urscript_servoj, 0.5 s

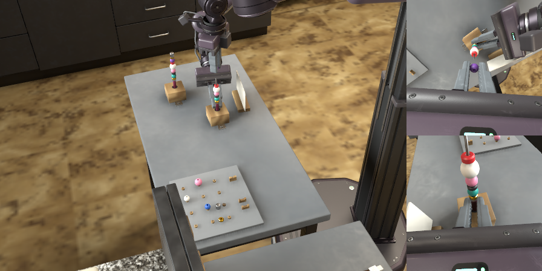R joints 40 15 -66 30 -60 33 -13, 457 -31 58, -9 86 -50, 99 10 0, 9. L joints 80 7 -103 79 -74 -8 138, 456 -20 207, 0 0 -100, -41 -91 0, 14. Torso joints 930. Base. Camera 450 1227 1067, 3 -74 -67, -100 0 -5
servoj([0.6968, 0.2652, -1.1453, 0.5225, -1.0538, 0.5743, -0.2311]) # right
rq_move(235) # right
servoj([1.3877, 0.1201, -1.7951, 1.3721, -1.2896, -0.1345, 2.4044]) # left
rq_move(223) # left
set_torso([0.930])
set_base([0.000, 0.000, 0.0000])

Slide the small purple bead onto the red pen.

servoj([0.6971, 0.2665, -1.1452, 0.5237, -1.0553, 0.5723, -0.2304]) # right
rq_move(255) # right
servoj([1.3460, 0.1041, -1.8213, 1.3207, -1.2465, -0.1543, 2.3705]) # left
rq_move(255) # left
set_base([0.000, 0.000, -0.0001])
